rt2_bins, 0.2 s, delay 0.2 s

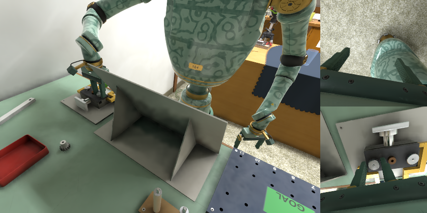R 383 -337 868, 1 0 -100, -6 -100 0, 33. L 79 334 587, 0 0 -100, 51 -86 0, 110. Base. Camera 812 156 1277, -72 -34 -61, -45 89 4

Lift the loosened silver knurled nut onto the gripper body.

0 128 128 128 128 128 42 178 128 128 128 128 128 128 0 128 128 128
